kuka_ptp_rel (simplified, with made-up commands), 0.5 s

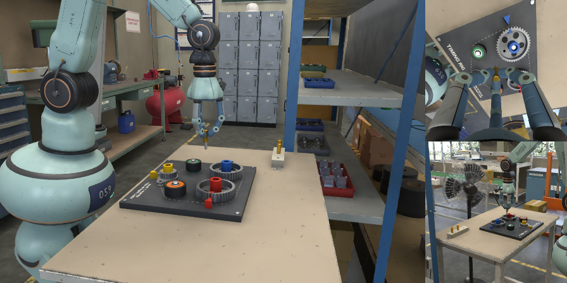R joints -1 3 121 0 46 49, 367 7 143, 1 1 -100, 66 -75 0, 8, tips 0 -12 146, 10 6 146, -11 6 146. Torso joints 252. Base. Camera 573 -834 359, -21 94 -27, 98 22 0

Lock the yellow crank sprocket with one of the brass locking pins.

PTP_REL {A1 15.18, A2 -7.08, A3 14.61, A4 4.33, A5 -7.11, A6 -24.85}
GRIP(0.0)
